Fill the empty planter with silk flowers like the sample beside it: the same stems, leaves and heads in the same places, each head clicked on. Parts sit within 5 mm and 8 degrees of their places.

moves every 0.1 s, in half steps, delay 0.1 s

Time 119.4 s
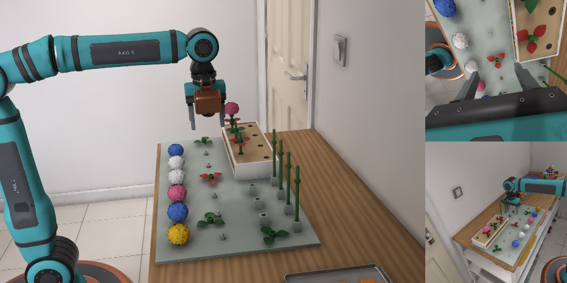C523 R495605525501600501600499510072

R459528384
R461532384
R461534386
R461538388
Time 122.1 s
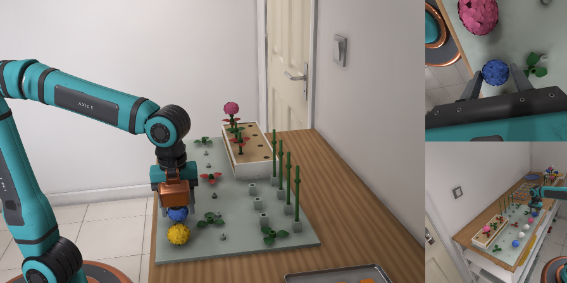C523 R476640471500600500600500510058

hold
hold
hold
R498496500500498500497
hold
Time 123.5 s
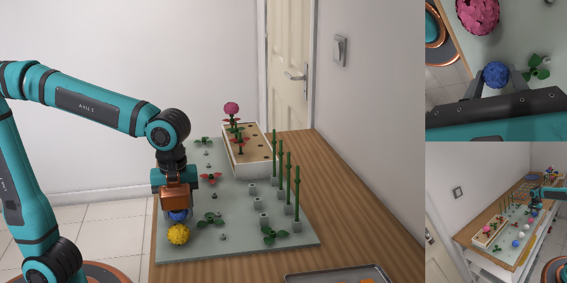C523 R476641471500600500599500510049

R498498500500500500497
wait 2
R498498500500500500497
hold
R500494502
R502472504
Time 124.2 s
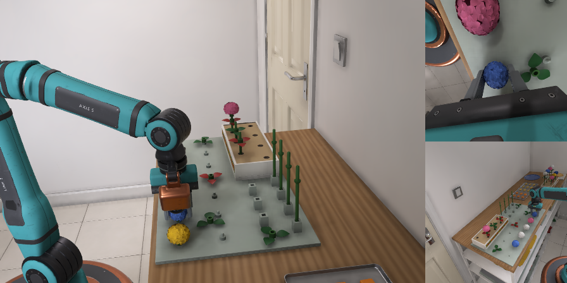C523 R476641471500600500599500510045

R505446513500500500497
R521424534
R536418560
R550424582
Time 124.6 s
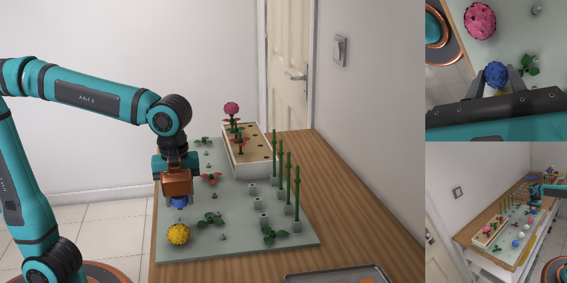C523 R478632474500600500599500510044

R555434592
R558442597
R560450601
R562456603
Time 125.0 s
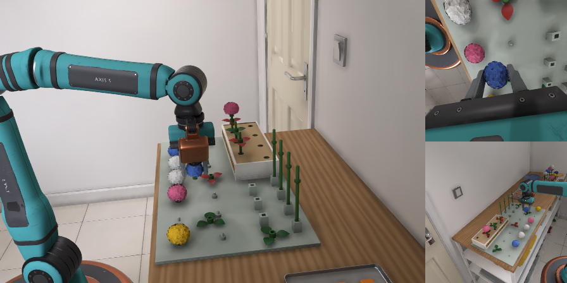C523 R488620491500600500599500510044

R561458605
R563460605
R563464605
R563468605
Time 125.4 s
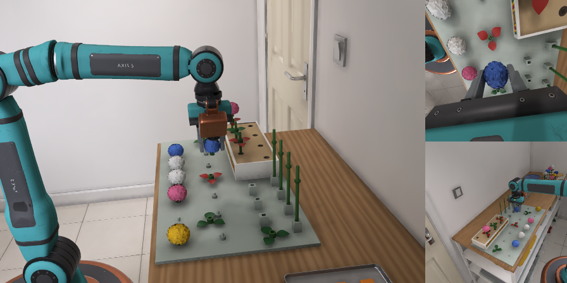C523 R500612510500600500599500510044

R563470605
R565472605
R564474603
R553482588
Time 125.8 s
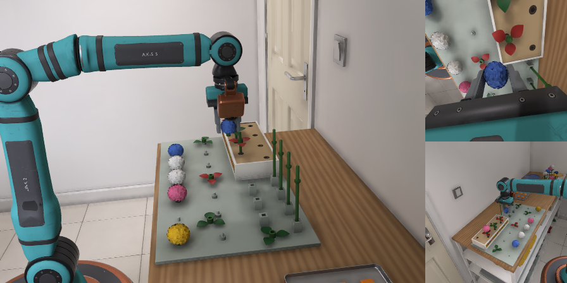C523 R512607529500600500599500510044

R539488568
R520494538
R508496517
hold
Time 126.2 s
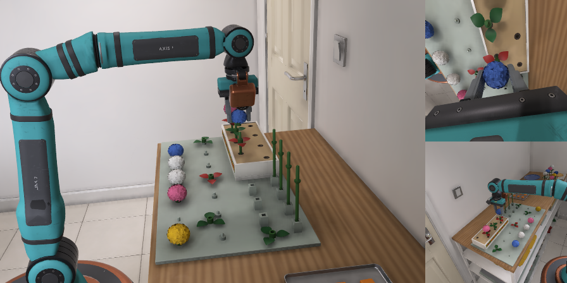C523 R519606540500600500599500510047

hold
R498498498500500500497
R498500498500500498500
R499506494502500496494
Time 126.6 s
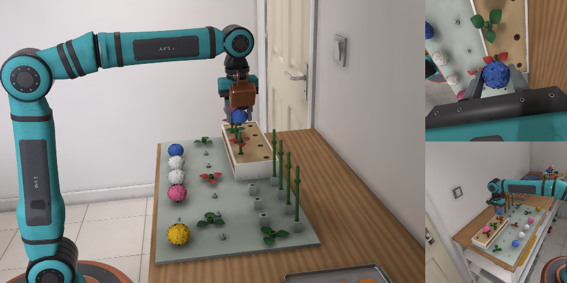C523 R519606540500600500599500510051

R499512490505500492500
R499518490505500492504
R499520494
R498520498
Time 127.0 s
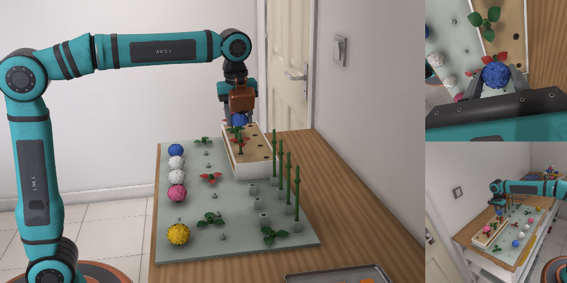C523 R519608539503600503599496510051

R498516500
R498514500
R498516500
R498518500
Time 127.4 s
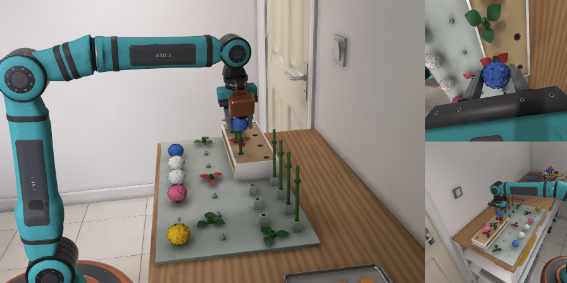C523 R519612539504600503599496510052

R498518500
R498514498
hold
R500498498
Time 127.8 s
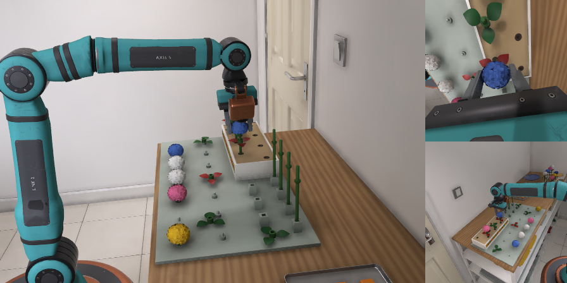C523 R519614539504600503599496510052

R500490500
hold
R496490500
hold
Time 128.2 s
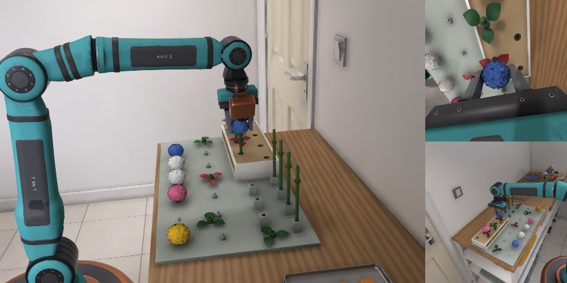C523 R519613539504600503599496510052

hold
hold
R498502500
R498504500
R498504500
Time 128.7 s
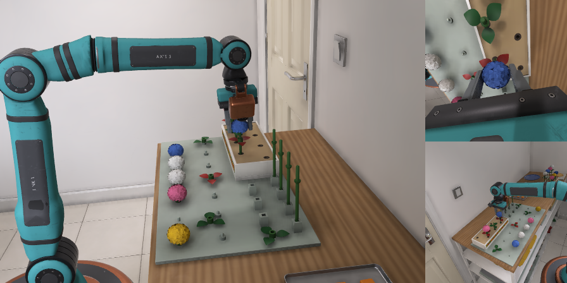C523 R519613539504600503599496510052

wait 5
R498498498
hold
hold
hold
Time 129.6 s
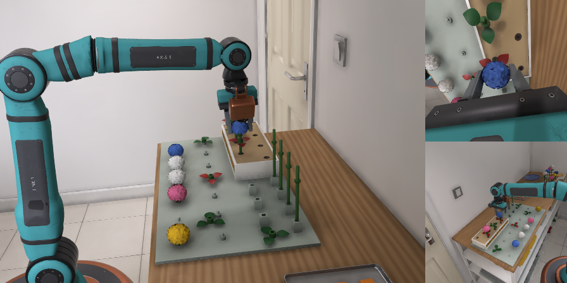C523 R519614539504600503599496510052

R498496498500500500520
hold
hold
R498498500
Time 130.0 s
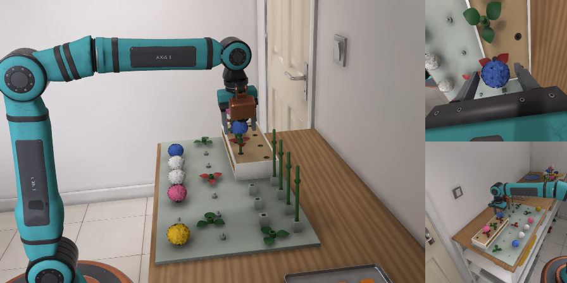C523 R519613539504600503599496510072

R498484500
R496456500
R491432489
R483422470
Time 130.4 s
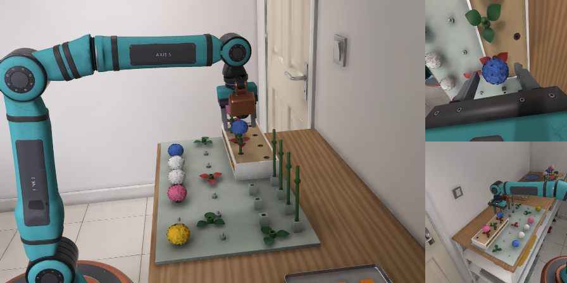C523 R519607539504600503599496510072

R472440441498500502500
R459472411
R449502390
R446516382
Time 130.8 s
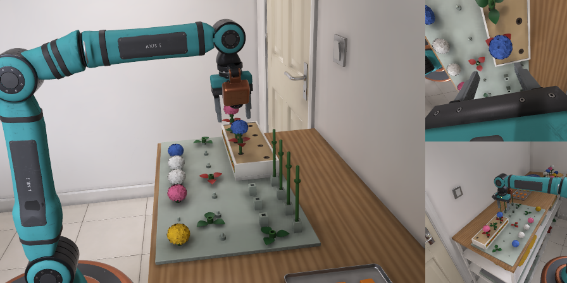C523 R513601525503600502599497510072

R444518382
R446522382498500502500
R446524382
R448526382
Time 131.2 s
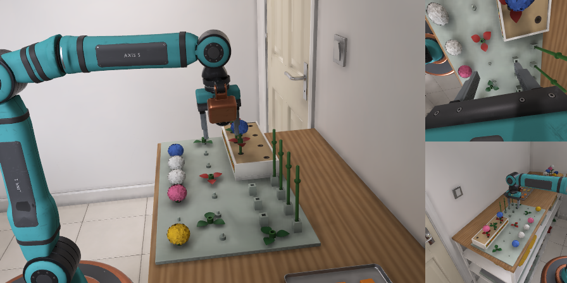C523 R504604506502600502599497510072

R446528384498500502500
R446528384
R446530384
R448534384
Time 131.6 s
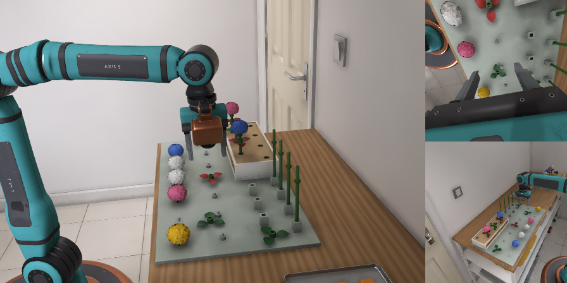C523 R495610484502600502599498510072

R448538384498500502500
R450542386
R449548388496500502500
R451556392
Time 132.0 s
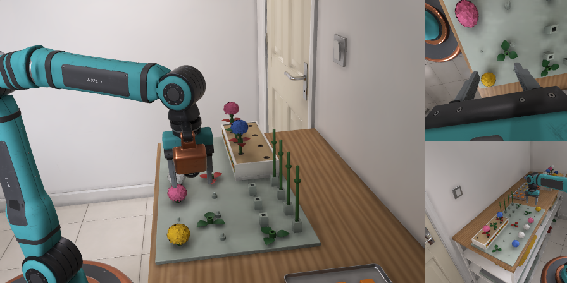C523 R486617463501600502599499510072

R459560409
R470560437498500502500
R484548464
R492526485
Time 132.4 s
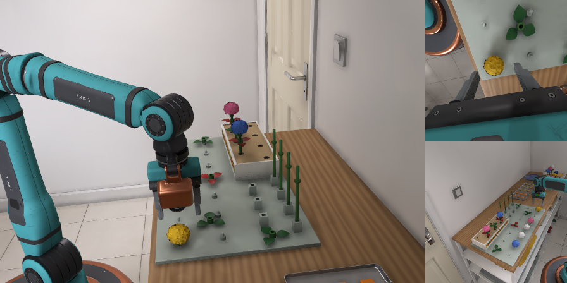C523 R479628448500600501599500510072

hold
hold
hold
hold
hold
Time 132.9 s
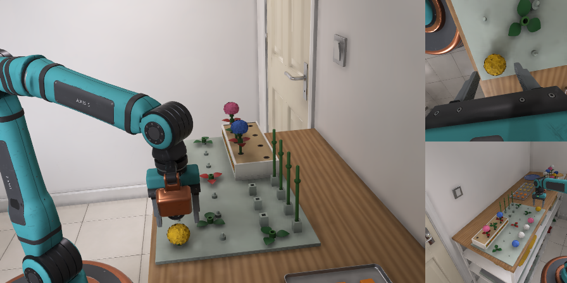C523 R478630447500600500599500510072

hold
R500498502
hold
hold
R498498502
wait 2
R496512502500500500486
R496528502
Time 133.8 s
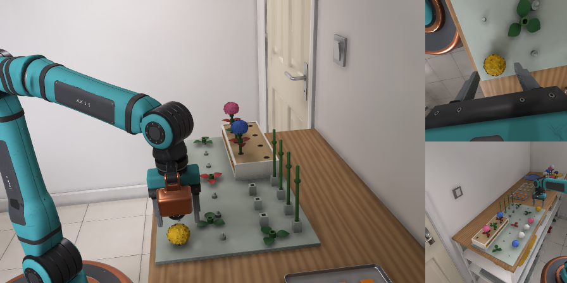C523 R479630447500600500599500510072

R494544501
R494548499
R494542499
R496532502
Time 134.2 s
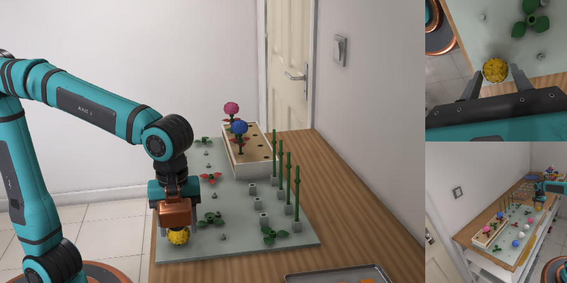C523 R478638447500600500599500510058

R498516502
hold
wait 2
R498498500500502500497
hold
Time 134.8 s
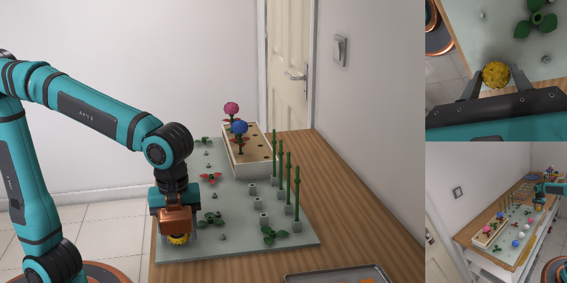C523 R478641447500600500599500510058

hold
R498498502500500500497
hold
R498498502498500500497
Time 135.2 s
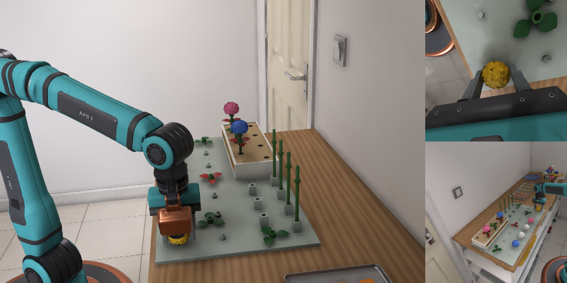C523 R478641447500600500600500510052

hold
R498498502500500500497
hold
R498498502500500500497
